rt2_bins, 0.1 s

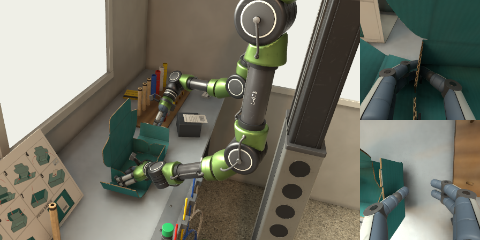R 477 -252 82, 27 24 -93, 8 -97 -23, 42, tips 0 -30 145, 12 29 146, -12 29 146. L 500 95 32, 83 1 -56, 0 -100 -1, 0, tips 0 5 143, 12 -9 146, -12 -9 146. Base. Camera 69 1042 920, 19 -84 -51, -96 -27 9

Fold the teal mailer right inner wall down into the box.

0 128 140 129 139 128 131 170 128 128 128 128 128 128 128 128 128 128 128 128 128 128 128 255 128 128 128 128 128 128 128 128 128 128 128 128
